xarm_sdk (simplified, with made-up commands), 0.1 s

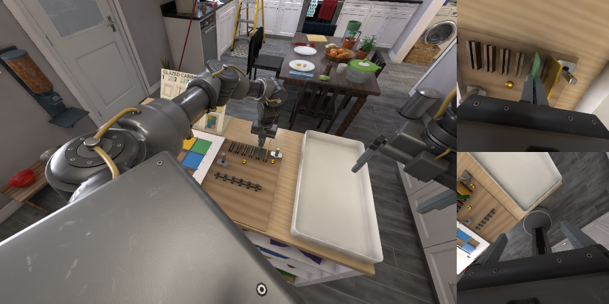R 457 -25 1305, 0 0 -100, 0 -100 0, 110. L 615 388 979, 0 0 -100, 47 -88 0, 3. Base. Head 48 50. Camera 102 58 1616, 43 48 -77, 74 -67 0
right.set_servo_cartesian([456.6, -24.6, 1304.5, 180.0, 0.0, 0.0])
right.set_gripper_position(850)
left.set_servo_cartesian([614.8, 388.4, 978.6, 180.0, 0.1, 28.1])
left.set_gripper_position(25)
base.move(0.0, 0.0, 0.0)
head.move(48.1, 50.0)

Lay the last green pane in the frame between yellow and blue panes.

right.set_servo_cartesian([456.4, -24.6, 1304.6, 180.0, 0.0, 0.0])
left.set_servo_cartesian([614.7, 388.1, 985.1, 180.0, 0.0, 28.1])
left.set_gripper_position(2)
head.move(48.0, 49.9)
